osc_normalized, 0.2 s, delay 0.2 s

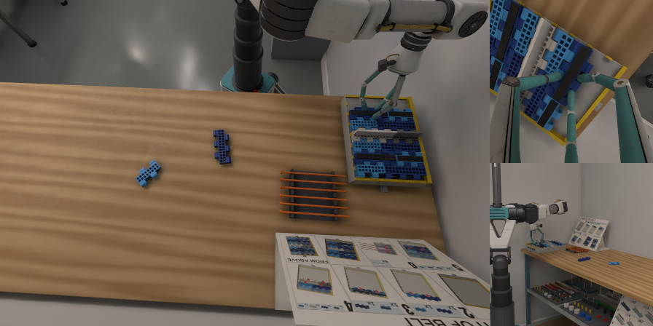R 632 -242 58, 13 -27 -95, -49 82 -30, 32, tips 0 -28 199, 17 10 199, -17 10 199. Base. Camera 511 -807 682, -19 28 -94, 84 55 0

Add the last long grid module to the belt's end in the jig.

[-0.042, -0.043, 0.156, 0.008, 0.003, -0.049, 0.63, 0.000, 0.000, 0.000, 0.000, 0.000, 0.000, 0.000, 0.000, 0.000, 0.000, 0.000, 0.000]
